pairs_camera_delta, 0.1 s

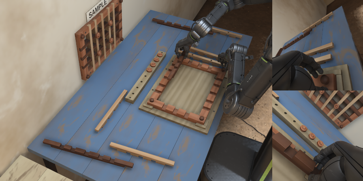R 239 -177 1588, 10 75 66, -89 -23 39, 13, tips 13 25 104, 21 51 105, 5 52 105, -9 36 47, -18 35 43. L 460 -122 1579, -2 70 71, 10 71 -70, 26, tips 12 -19 105, 21 -57 106, 5 -58 105, -9 -36 49, -18 -34 44. Base. Camera 1102, 1 -71 -71

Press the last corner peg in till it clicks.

R: position x=+17 y=+45 z=-44 rotation rx=+0.0 ry=-1.4 rz=+1.4 grip=-13 thumb thumb_x=+2 thumb_y=+13 thumb_z=-4 index index_x=-1 index_y=-6 index_z=-2 middle middle_x=+0 middle_y=-6 middle_z=-2 ring ring_x=+0 ring_y=-1 ring_z=+0 little little_x=+0 little_y=+0 little_z=+0 | L: position x=+0 y=+16 z=+1 rotation rx=+0.0 ry=+0.1 rz=+0.0 grip=+2 thumb thumb_x=+1 thumb_y=+0 thumb_z=-1 index index_x=-1 index_y=-2 index_z=+0 middle middle_x=+0 middle_y=-2 middle_z=+0 ring ring_x=+0 ring_y=+2 ring_z=+5 little little_x=+0 little_y=+1 little_z=+3 | base forward=+0 left=+0 turn_left=+0.0
